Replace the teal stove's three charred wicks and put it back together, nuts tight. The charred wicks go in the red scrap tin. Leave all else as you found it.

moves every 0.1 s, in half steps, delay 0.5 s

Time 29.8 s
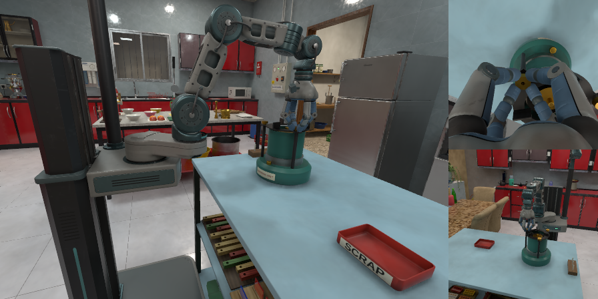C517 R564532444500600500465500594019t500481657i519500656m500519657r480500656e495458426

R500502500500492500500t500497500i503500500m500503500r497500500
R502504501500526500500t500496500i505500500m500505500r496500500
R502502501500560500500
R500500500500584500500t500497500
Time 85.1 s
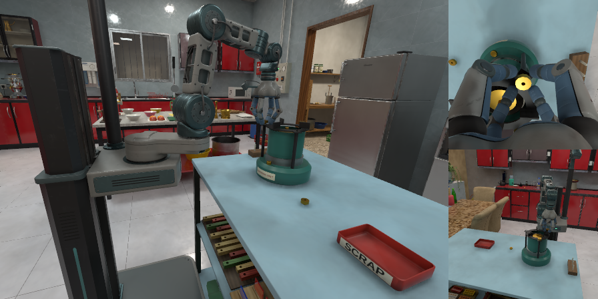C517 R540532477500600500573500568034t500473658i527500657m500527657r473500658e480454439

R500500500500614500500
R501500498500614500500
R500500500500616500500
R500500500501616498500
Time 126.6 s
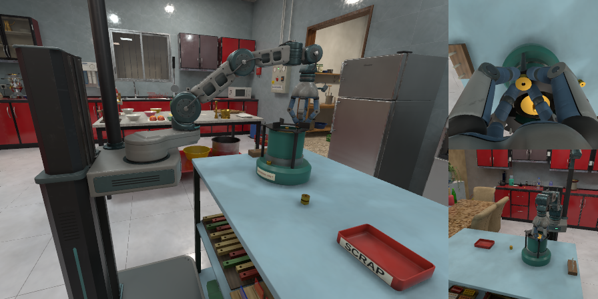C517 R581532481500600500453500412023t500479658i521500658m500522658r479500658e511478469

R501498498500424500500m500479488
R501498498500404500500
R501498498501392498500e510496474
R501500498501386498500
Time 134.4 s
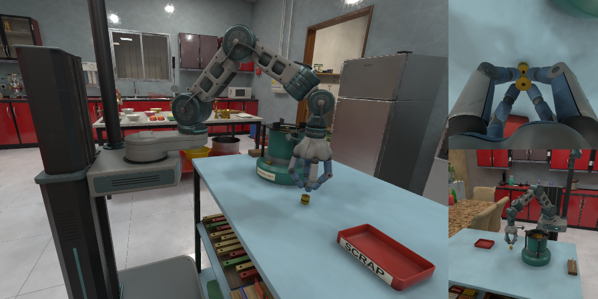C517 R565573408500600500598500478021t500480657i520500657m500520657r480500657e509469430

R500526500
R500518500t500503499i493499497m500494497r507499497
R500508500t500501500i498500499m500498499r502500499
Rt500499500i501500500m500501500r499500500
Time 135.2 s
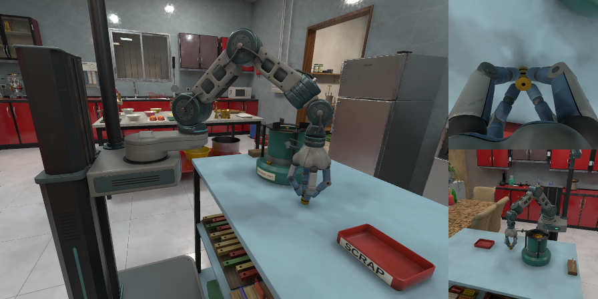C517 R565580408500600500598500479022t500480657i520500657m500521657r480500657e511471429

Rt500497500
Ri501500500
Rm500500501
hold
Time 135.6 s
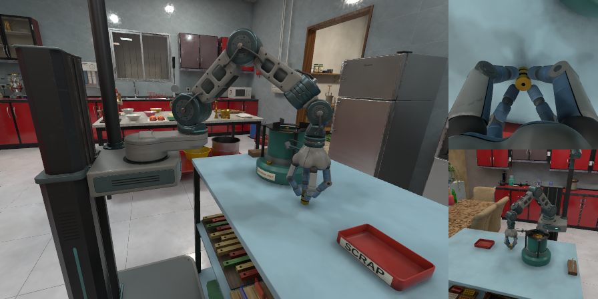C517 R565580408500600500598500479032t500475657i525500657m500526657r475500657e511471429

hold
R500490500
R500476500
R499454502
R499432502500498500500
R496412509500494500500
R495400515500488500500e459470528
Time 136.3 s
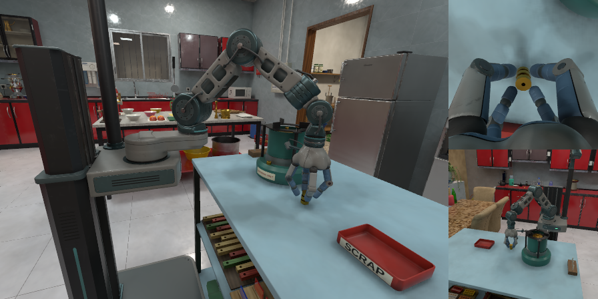C517 R565579408500600500598500479038t500472657i528500657m500528658r471500657e511471429

R492396527500478500500
R490398537500472500500
R486402546499468502500
R484406554499464502500t500494500i506500500m500506500r494500500
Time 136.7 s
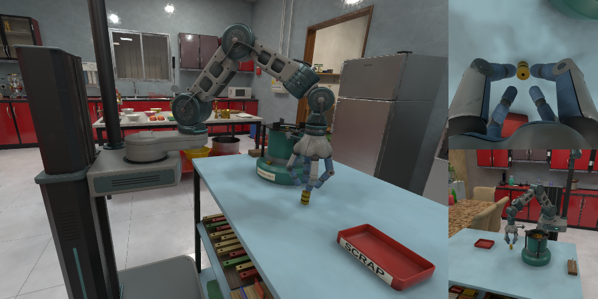C517 R565566409500600500598500481038t500472657i528500657m500528658r471500657e506466431

R481414566501462503500t500491500i509500500m500509500r491500500
R476424573502460501500
R474436583500460500500
R470446592499462502500
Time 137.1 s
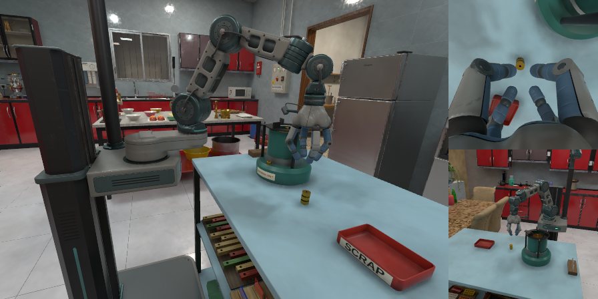C517 R562545416501600500600499498038t500472657i528500657m500528658r471500657e496460438

R469458598499462502500
R470470596502464501500
R471482588502468501500
R475490574502474501500
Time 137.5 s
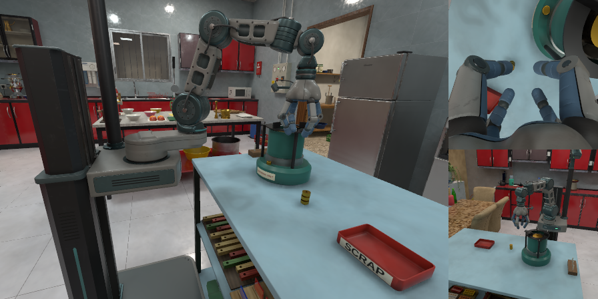C517 R558529431501600500596499526054t500463657i537500657m500537658r463500657e487456445

R483496552499482502500
R490498533499490502500
R495498515
R498500504502498501500
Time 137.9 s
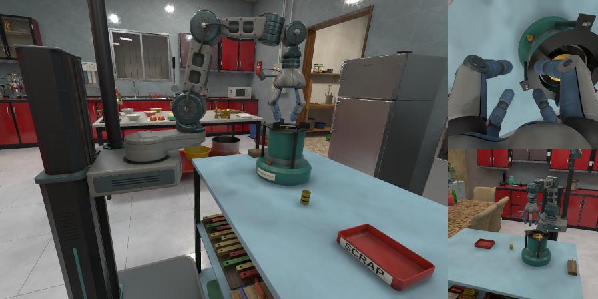C517 R551522450501600500587500550055t500463657i537500657m500537658r463500657e479454452

R500500500
R501500498
hold
R500506500
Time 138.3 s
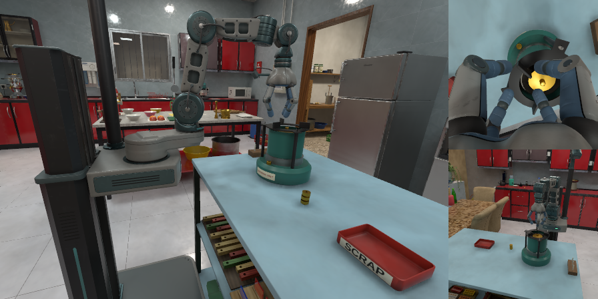C517 R548521458500600499582500557055t500463657i537500657m500537658r463500657e476454455

R501516498
R501532498
R501544498
R500544500500502500500
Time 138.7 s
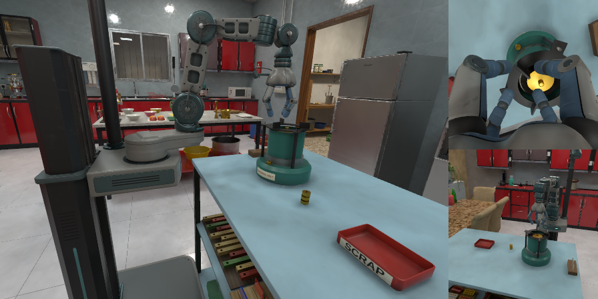C517 R548521458500600500582500558055t500463657i537500657m500537658r463500657e477454455

R500534500
R500520500
hold
R500502500
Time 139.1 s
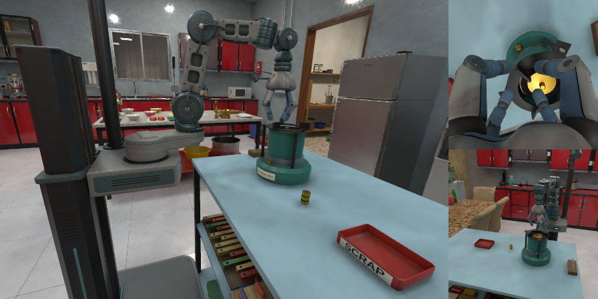C517 R548527458500600500582500558055t500463657i537500657m500537658r463500657e477454455

Rt500505500i495500500m500494500r505500500
hold
Rt500505500i495500500m500494500r505500500
Rt500505500i495500500m500494500r505500500
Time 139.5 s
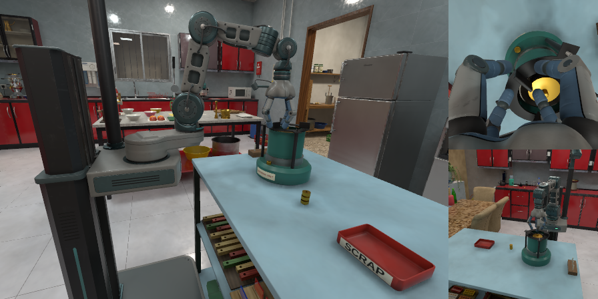C517 R549532458499600500582500557055t500463657i537500657m500537658r463500657e478454455

Rt500505500i495500500m500494500r505500500
Rt500505500i495500500m500494500r505500500
Rt500505500i495500500m500499499r505500500
Rt500499500i495500500r505500500
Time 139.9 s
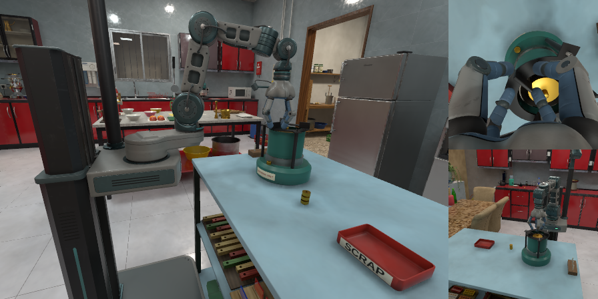C517 R549532458500600500582500557045t500467657i533500657m500532658r467500657e478454455

Rt500499499i495500500r505500500
R500500500i495500500r505500500
Ri495500500r505500500
Ri495500500r505500500
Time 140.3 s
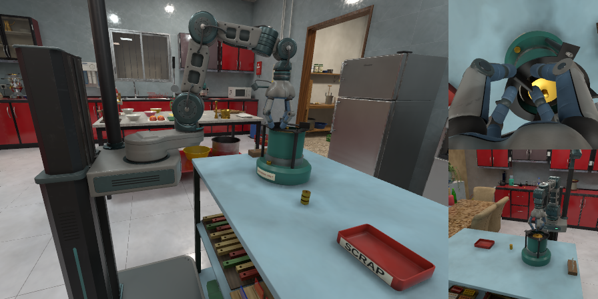C517 R549532458500600500582500557037t500472658i527500657m500528658r473500657e478454455

Rt500499500i495500500m500499500r505500500
Ri495500500m500499500r505500500
Ri495500500r505500500
Ri495500500m500499500r505500500
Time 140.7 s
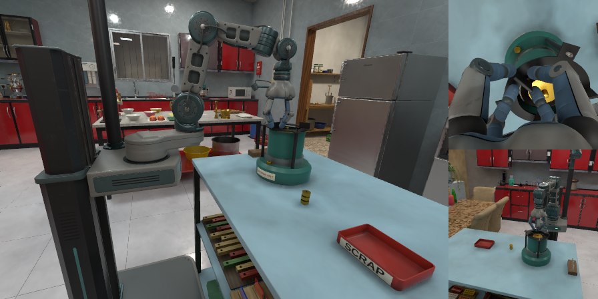C517 R548532458500600500582500557039t500471657i522500657m500529657r478500657e478454455

Ri495500500m500499500r505500500
Ri495500500m500499500r505500500
Ri495500500m500500499r505500500
Ri499500500r505500500
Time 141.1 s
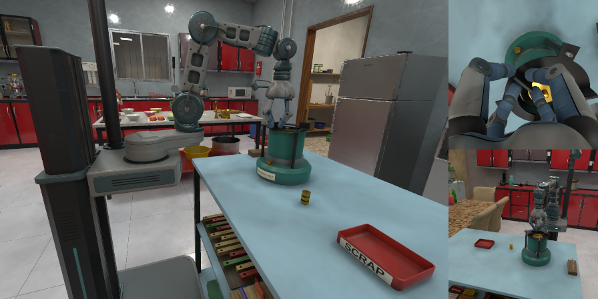C517 R548532458500600500582500557040t500470657i516500658m500529658r484500657e478454455

Rt500507497i488500493m500488495r511500493
Rt500521490i469500477m500467483r531500477
Rt500532481i454500457m500452466r544500457
Rt500533479i452500451m500450460r546500451
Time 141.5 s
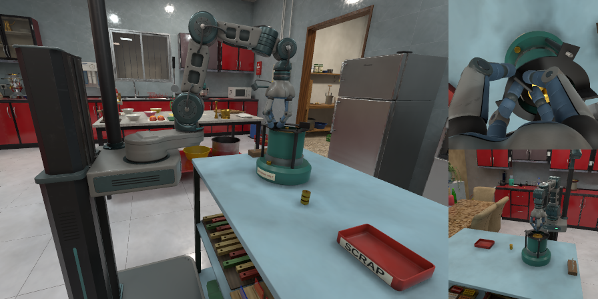C517 R548532458500600500582500557040t500470657i511500658m500529658r489500658e478454455

Rt500532480i453500452r546500452
Rr545500453
hold
hold
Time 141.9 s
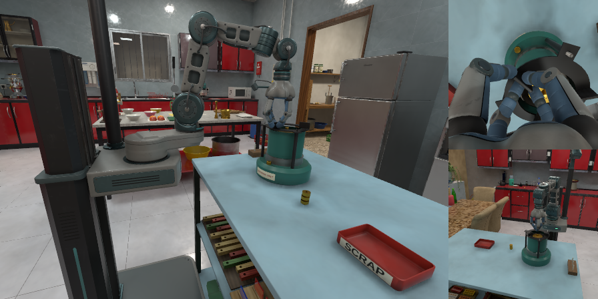C517 R548532458500600500582500557033t500474655i509500657m500526656r492500657e478454455

R500488500
R500472500
R500448500
R501430498
R510422492
R526428485
R555448474501500498500
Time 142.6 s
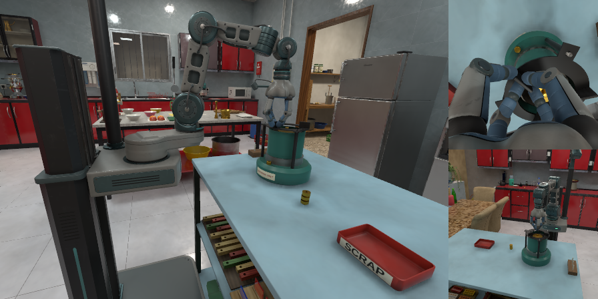C517 R548530458499600500582500557032t500474655i509500657m500526656r492500657e477454455

R580468464t500530482m500450459
R596484453
R602494449
R600508448
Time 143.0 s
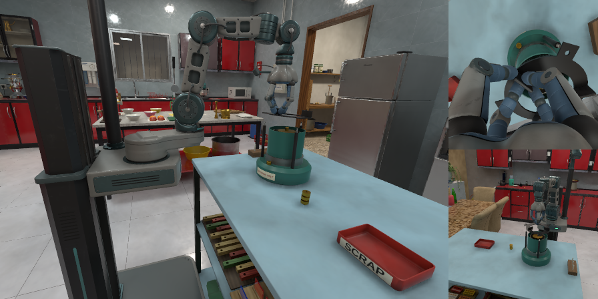C517 R551516457499600500582501557032t500475654i509500657m500526657r492500657e480454453

R595522449
R585544446
R574564448
R556582453
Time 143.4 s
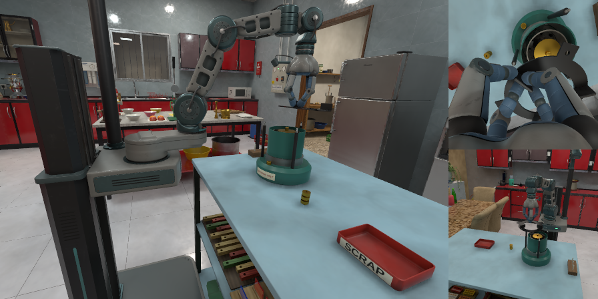C517 R569511448498600499582502557032t500475654i509500657m500526657r492500657e499461447

R543592458
R531598461
R523602464
R517604468m500450458r545501454
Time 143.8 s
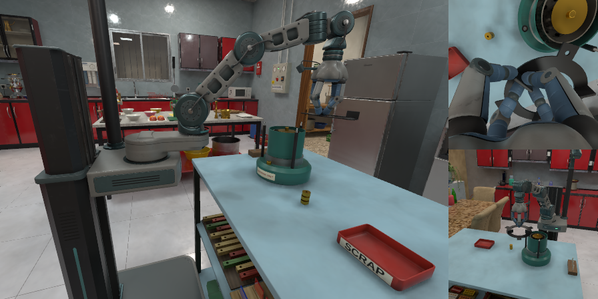C517 R587521437498600500582502557032t500475654i509500657m500526657r492500657e518474439

R514604469
R515604467
R515604467
R514594473
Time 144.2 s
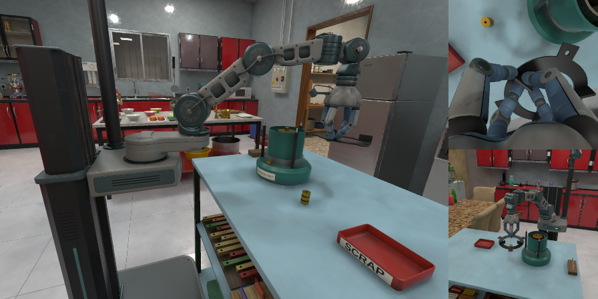C517 R594542429498600500582501557032t500475654i509500657m500526657r492500657e523480435

R508578482
R504554491
R501532498
R500512500
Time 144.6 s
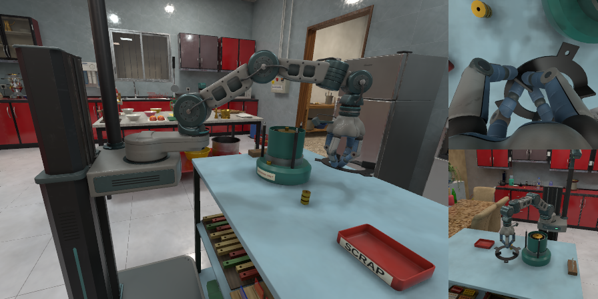C517 R597564422498600500582501557032t500475654i509500657m500526657r492500657e528487432

R500502500t500530483i453501452m500449457r545501454
hold
hold
R502504501
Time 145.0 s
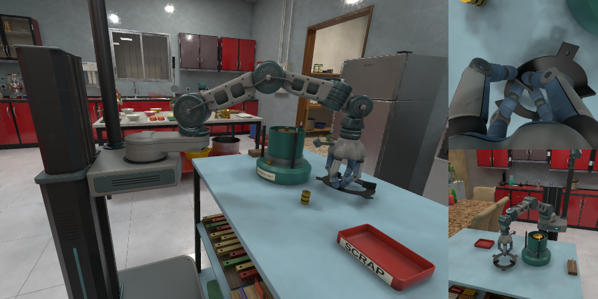C517 R598578420499600500582501557032t500475654i509500657m500526657r492500657e530492430

R502514501502500496500
R502524501
R503526499
R500522500
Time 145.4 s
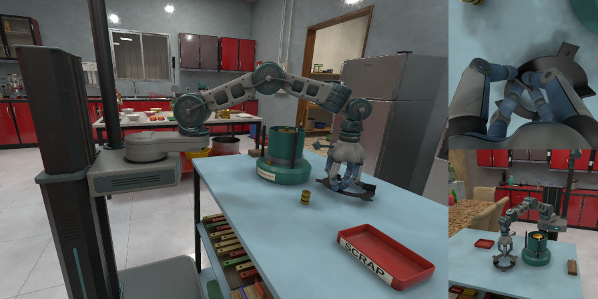C517 R598578420499600500582501557032t500474655i509500657m500526657r492500657e530492430

R500516500500500500500t500523488i461501466m500458470r537501468
R500508500t500508497i485500491m500484493r514500492
Rt500499500i501500500m500501500r499500500
Rt500497500i503500500m500503500r497500500
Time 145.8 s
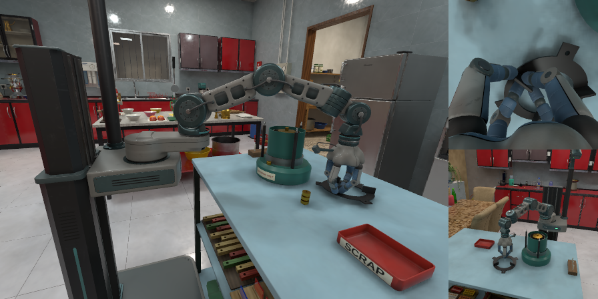C517 R599583420500600500582500557032t500474655i509500657m500526656r492500657e531494430

Rt500496500i505500500m500505500r495500500
Rt500485501i526500499m500514500r474500499
Rt500485501i528500499r472500499
Rt500492502i520500500m500506501r479500500
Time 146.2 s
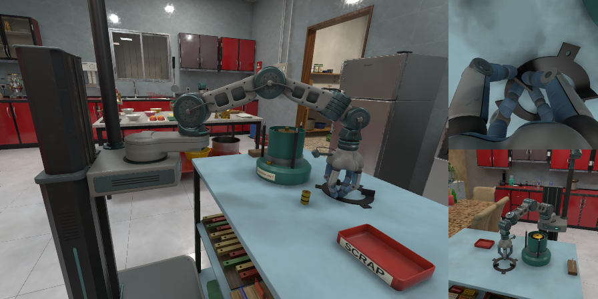C517 R599585420500600500582500557035t500473655i511500657m500527657r490500657e532496430

Rt500502501i508500500m500499500r491500500
Rt500506500i501500500
Rt500504500m500498500
hold
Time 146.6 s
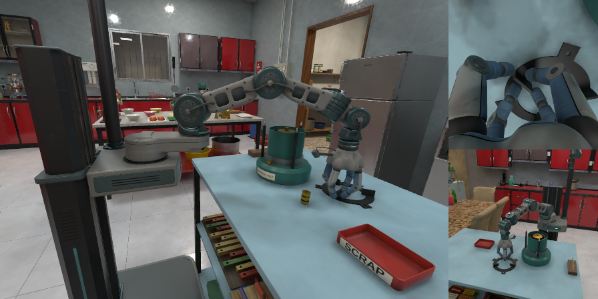C517 R599585420500600500582500557059t500460656i530500657m500538657r471500657e532496430

hold
hold
R500490500
R500476500
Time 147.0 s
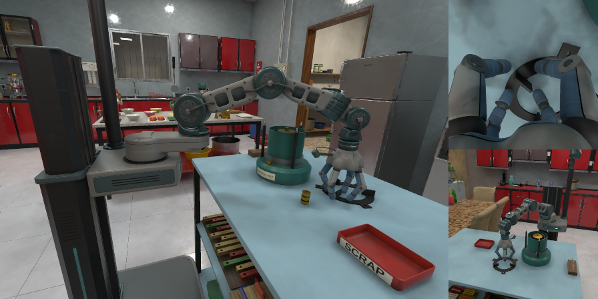C517 R599585420500600500582500557056t500462657i537500657m500537657r462500657e532496430

R499454502
R498432504
R496412509500498500500
R491400516500496500500
R487394525500492500500
R483394532500492500500
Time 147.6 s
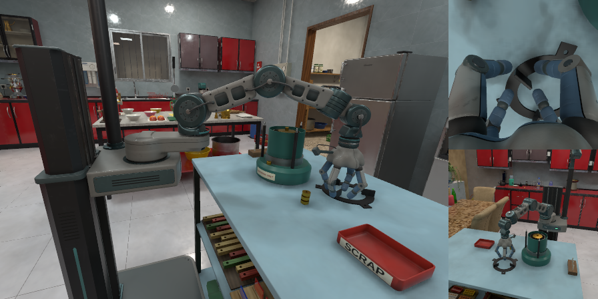C517 R599581420500600500582500557056t500462657i537500657m500537657r462500657e531493430

R482398536499492502500
R479402537501492503500
R473406545501490503500
R465410552500490500500t500494500i507500500m500507500r494500500
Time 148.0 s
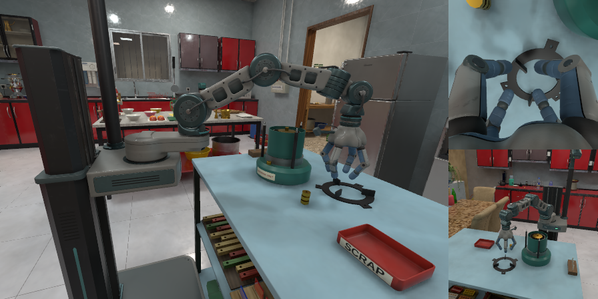C517 R597561423501600500580499560056t500462657i537500657m500537657r462500657e526484432

R456422564500490500500t500482500i518500500m500519500r482500500
R447436570500488500500t500471500i529500500m500529500r471500500
R440454574499488502500t500465500i536500500m500536500r464500500
R434470580499490502500t500463500i539500500m500538500r461500500
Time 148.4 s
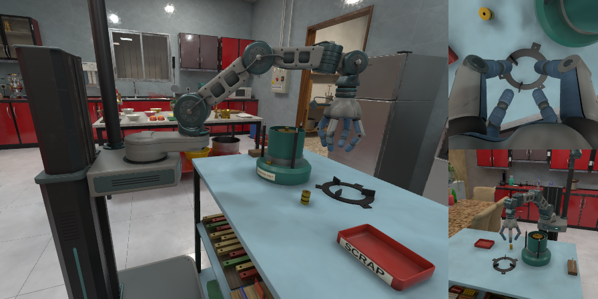C517 R593540431500600500576500565056t500462657i537500657m500537657r462500657e520476436

R430486583501490503500t500476500i529500499m500528499r472500499
R431498581501490503500t500486499i516500499r484500499
R438506571500492500500t500496499m500506499e443478540
R447510560500494500500e451484535
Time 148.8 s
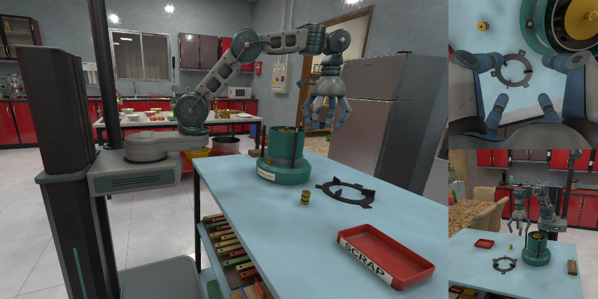C517 R582526445501600500571499570111t500434658i564500658m500564658r436500658e509466444

R461508542
R478506525501496503500
R491502509
hold
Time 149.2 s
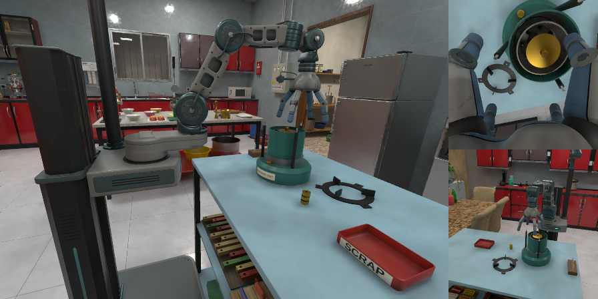C517 R568525461501600500566500575160t500408658i592500657m500591657r408500657e496459452

R500500500
hold
hold
hold
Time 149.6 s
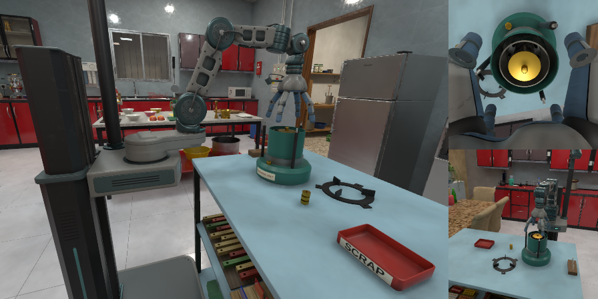C517 R562526467500600500564500577160t500408657i592500657m500592657r408500657e491458455

R500510500
R500524500
R500546500
R500562500
R500564500
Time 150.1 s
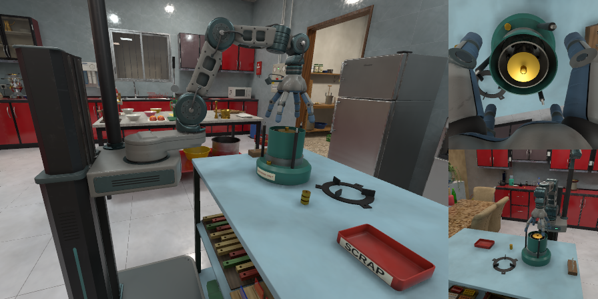C517 R562526467500600500564500577160t500408657i592500657m500592657r408500657e491458455

R500556500
R498540499
R500526500
R500512500
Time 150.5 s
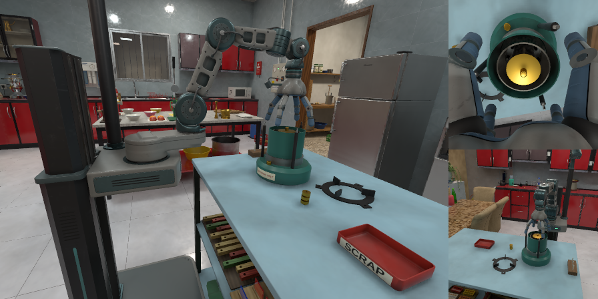C517 R562533467499600500564500577160t500408657i592500657m500592657r408500657e492458455

hold
hold
Rt500505500i495500500m500494500r505500500
hold
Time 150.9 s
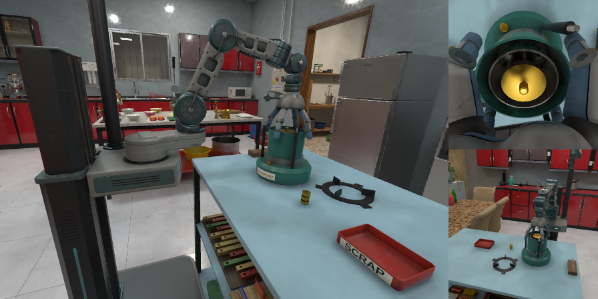C517 R562544467499600500564500577160t500408657i592500657m500592657r408500657e494459456

Rt500505500i495500500m500495500r505500500
Rt500505500i495500500m500495500r504500500
Rt500505500i495500500m500495500r505500500
Rt500505500i496500500m500495500
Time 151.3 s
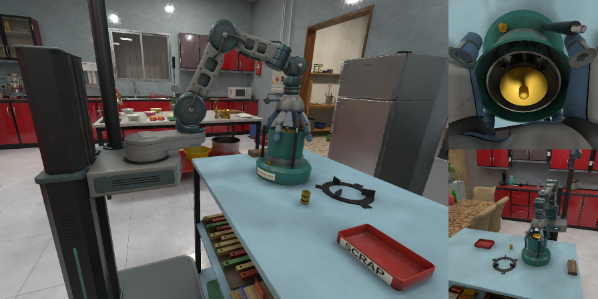C517 R562545467500600500564500577160t500409657i591500658m500591657r409500658e494459456

Ri501500500m500501500r504500500
Rt500499500m500501500r504500500
Rt500504501i493500501m500492501r505500501
Rt500513502i479500503m500478503r516500503
Rt500522502i468500503m500468503r528500503
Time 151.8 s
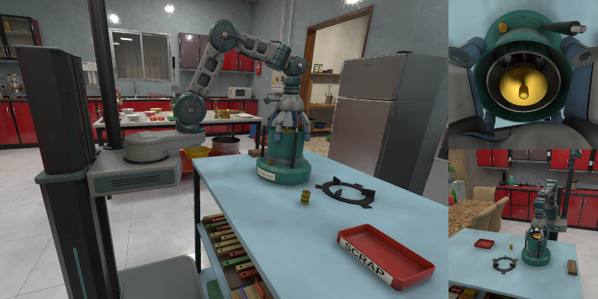C517 R562545467500600500564500577147t500418657i585500657m500584657r418500658e494459456

Rt500522502i468500502m500468502r531500502
Rm500468502r531500502
Rt500520502
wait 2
R500488500
R500474500
R500450500
R500428500
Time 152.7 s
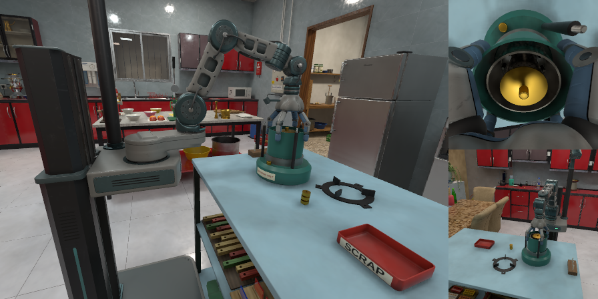C517 R562545467500600500564500577139t500421658i580500658m500580658r421500658e494459456

R500408500
R500394500
R498388499i470499503m499468502r530499502
R495390502500500500500i470499503m499468502r530499502
R481404509i470499502m499468502r530499502
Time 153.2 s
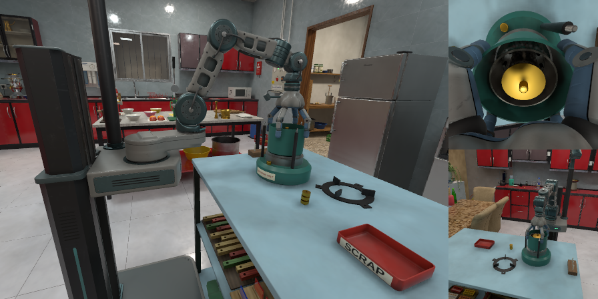C517 R562538468500600500564500577139t500421658i580500658m500580658r421500658e492458455

R462420522i469499502m499468502r530499502
R435442537i469498502m499468502r530499502
R418464546i470498502m499468502r530498502
R408484553i470498502m499468502r530498502
